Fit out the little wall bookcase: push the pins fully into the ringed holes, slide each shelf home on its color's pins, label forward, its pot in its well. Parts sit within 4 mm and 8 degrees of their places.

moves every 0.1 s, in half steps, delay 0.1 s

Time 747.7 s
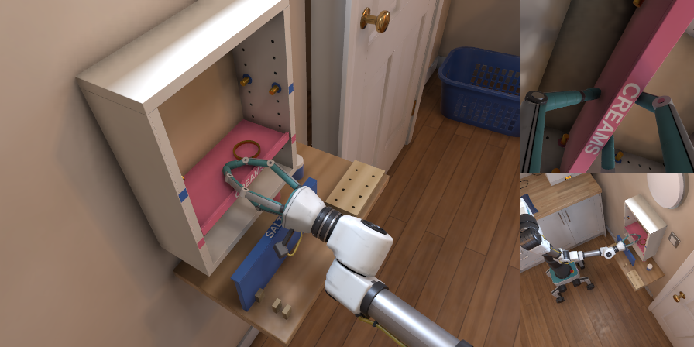C546 R470636385421489560511401495003t500484698i504503699m497503700e576636265

hold
Rt500530488
hold
Rm540475473
hold
Rt500520493i475485486m527483484
Rt500505498i494496497m507496497
Rt500499500i501500500m499500500
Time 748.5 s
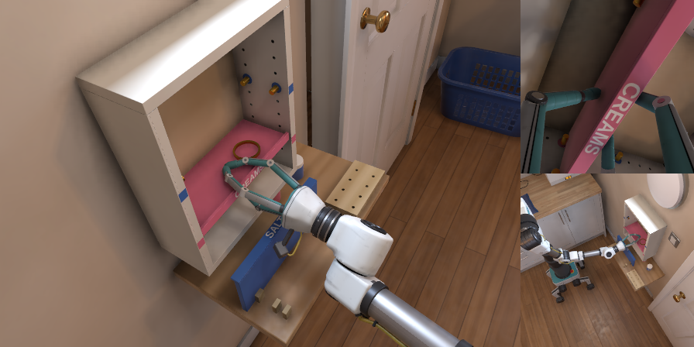C546 R470636385421489560511401495004t500484698i504503699m497503700e576636265

Rt500499500i501500500m499500500
Rt500499500i501500500m499500500
Rt500498500i501501500m499501500
Rt500493500i508504500m492504499
Rt500486501i518510500m480510499
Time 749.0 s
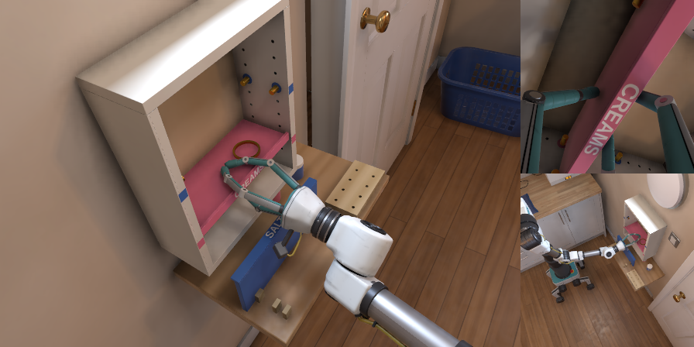C546 R470636384421489560511401495010t500481698i507505699m495505700e576636265

Rt500487501i517509500m481509499
Rt500493501i510505500m489505500
Rt500500501
Rt500503500
Rt500504500
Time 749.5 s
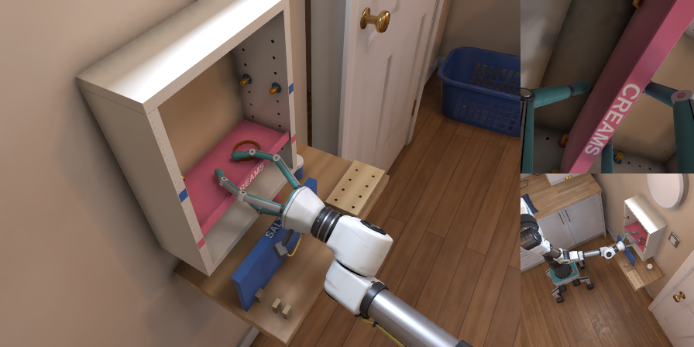C546 R470636385421489560511401495047t500467700i525514699m475514699e576636265

Rt500503500
Rt500502500
hold
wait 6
R520498483
R541498467e537512472
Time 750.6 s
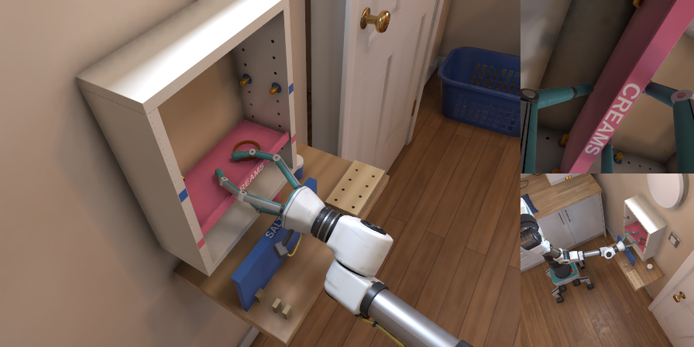C546 R470636385421489560511401495044t500471700i525514699m475514700e576636265

R564498451e562518455
R574496443500500497500e576518455
R564496451496498490500e599514480
R548496463489498483500
R533496473484498479500
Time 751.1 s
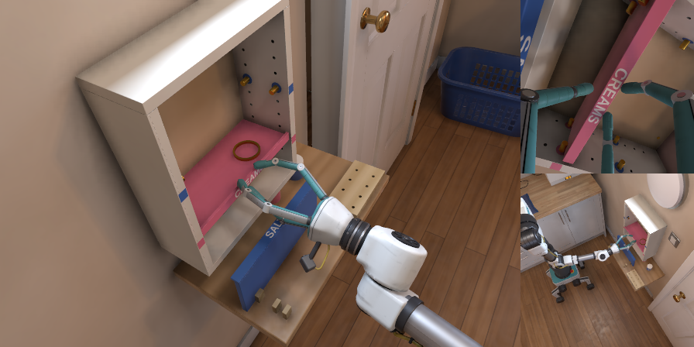C546 R482637376420492560508400497045t500471700i525514699m475515700e588640258

R525494477483500477500
R520494477482498476500
R520496477480498475500
R520502480480498472500e624402684
R521508482479500470500e585402653
